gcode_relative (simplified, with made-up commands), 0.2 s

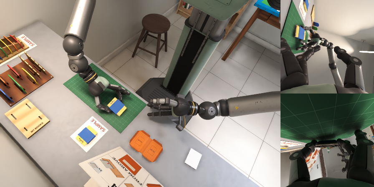R 578 -69 22, -9 75 -65, -99 0 13, 53, tips 0 -37 145, 23 79 145, 0 34 147, -23 77 145. L 515 86 136, 60 -79 9, 12 20 97, 36, tips 0 28 145, 23 -102 129, 0 -26 147, -23 -103 129. Base. Camera 846 212 750, -46 -27 -85, -63 77 10

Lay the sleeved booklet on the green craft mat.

T1 G91 G1 X0.7 Y-0.7 Z0.9 A0.0 B0.0 C0.0 S39.9
T1 M100 (thumb) 0.0 -7.3 0.6
T1 M100 (index) 0.0 -1.0 0.3
T1 M100 (middle) 0.0 11.0 2.0
T2 G91 G1 X0.0 Y0.0 Z0.0 A0.0 B0.0 C0.0 S36.3
